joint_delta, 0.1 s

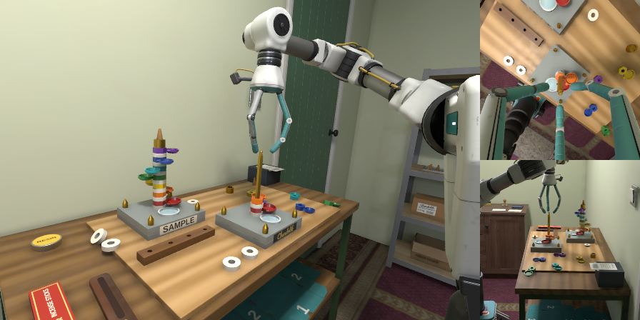R joints 132 35 -103 103 -63 90 -26, 465 -57 229, 1 1 -100, 4 -100 -1, 45, tips 0 -29 199, 25 14 199, -25 15 199. Torso joints 237. Base. Camera 153 497 310, 55 -81 -18, -82 -57 7

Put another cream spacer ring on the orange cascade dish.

R528451508471540511575499t500500500i500500500m501500500 B500500500
